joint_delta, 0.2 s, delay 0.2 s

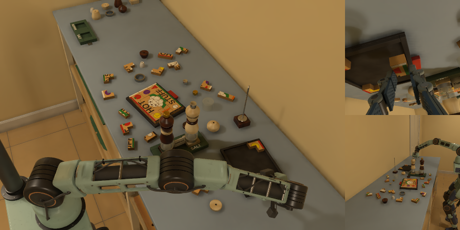R joints 30 71 9 45 34 83 61, 662 -109 67, 9 71 -70, -99 12 0, 25. Torso joints 387. Base. Camera 99 -644 1135, 30 63 -72, 90 -43 0

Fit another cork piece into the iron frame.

R502506499491499506497495 B500500500
